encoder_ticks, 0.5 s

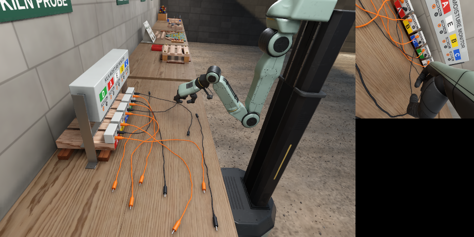R joints -3 -3 144 -24 -100 -21, 462 -80 96, 0 -48 -88, 100 1 0, 10, tips 22 36 129, 24 77 130, 8 52 90, -13 48 80. Torso joints 610. Base. Camera 535 939 622, -3 -85 -53, -100 0 6
2018,2011,3689,1771,907,1810,10,22,36,129,24,77,130,8,52,90,-13,48,80,610,0,0,2048

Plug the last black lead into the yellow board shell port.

2021,2003,3691,1754,909,1822,10,22,36,129,24,77,130,8,53,89,-13,48,80,610,0,0,2048
